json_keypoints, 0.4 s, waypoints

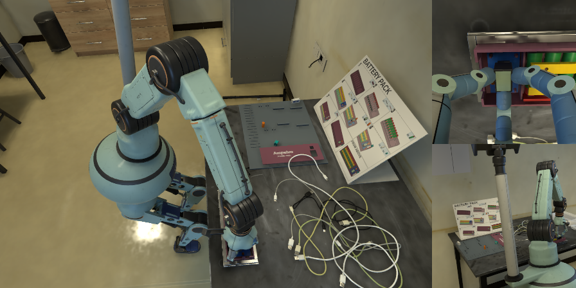R 260 -382 56, -2 0 -100, 52 86 -1, 20, tips 0 -19 146, 15 8 146, -15 8 146. Base. Camera 213 -659 880, 1 64 -77, 100 -6 -5
{"arm": {"points": [262.3, -381.9, 176.2, 249.6, -398.8, 56.4, 270.0, -365.0, 56.0], "thumb": [0.0, -19.0, 145.7], "index": [15.4, 8.4, 145.9], "middle": [-14.6, 8.2, 145.9]}, "base": [0.0, 0.0, 0.000]}

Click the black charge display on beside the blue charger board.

{"arm": {"points": [261.9, -382.1, 168.8, 253.1, -392.7, 49.0, 265.8, -371.6, 48.7], "thumb": [0.0, -12.0, 142.7], "index": [6.4, 2.8, 141.1], "middle": [-5.8, 3.5, 140.9]}, "base": [0.0, 0.2, 0.000]}
